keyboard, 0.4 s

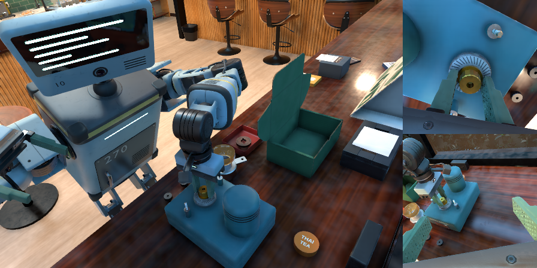R -347 328 365, 89 42 -15, -19 7 -98, 110. L -57 533 466, 0 100 -1, -86 0 52, 33. Base. Camera 650, -7 60 80, 99 12 0

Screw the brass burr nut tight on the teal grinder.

L> q48
